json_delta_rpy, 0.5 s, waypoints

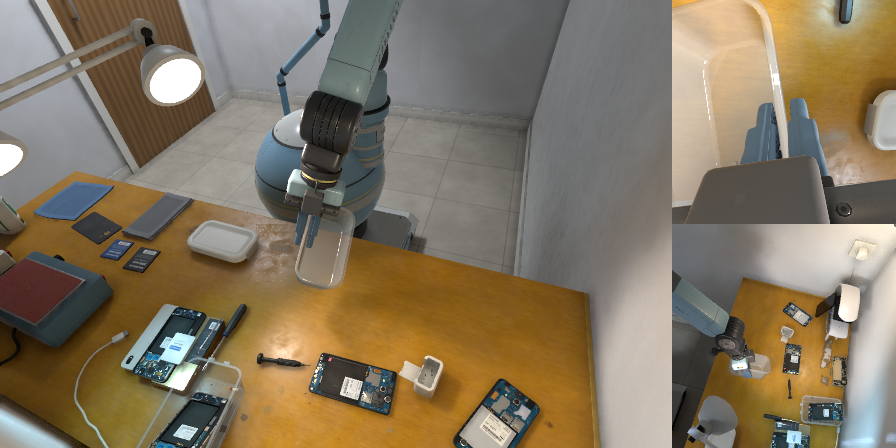R 298 -690 152, -21 -30 -93, -92 -25 29, 11. Camera 577 -1091 634, -34 65 -69, 92 39 -9

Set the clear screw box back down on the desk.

{"arm": {"position": {"x": -34.4, "y": 66.4, "z": -54.5}, "rotation": {"roll": -11.1, "pitch": -20.0, "yaw": -28.1}, "grip": 0.08}}
